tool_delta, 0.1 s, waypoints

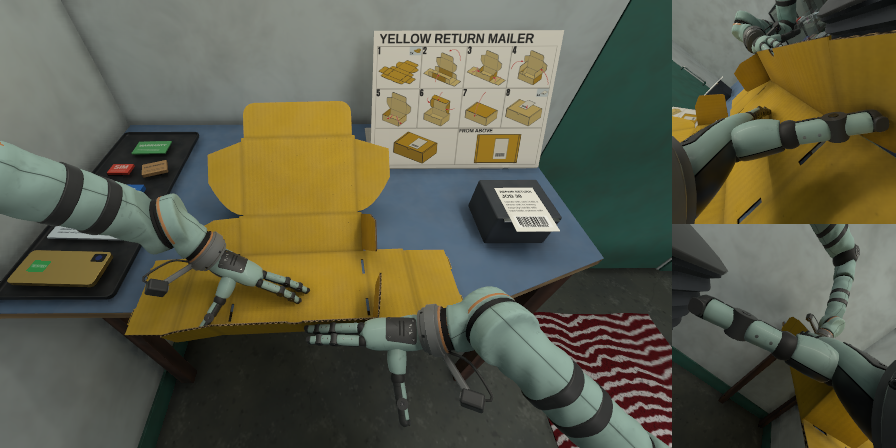R 30 481 174, -42 90 6, -90 -43 12, 81, tips 100 -5 40, 23 120 81, 4 124 92. L -145 503 271, 5 99 -12, -100 5 2, 81, tips 90 14 58, 24 -120 81, 4 -133 80. Base. Head 0 35. Camera 1286, 0 74 67, 100 0 0

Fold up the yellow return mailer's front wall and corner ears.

R492491479505502499500t500498499i500500500m487506491 L500503509494501499500t501501497i498509510m499516516 B500501500 E499501
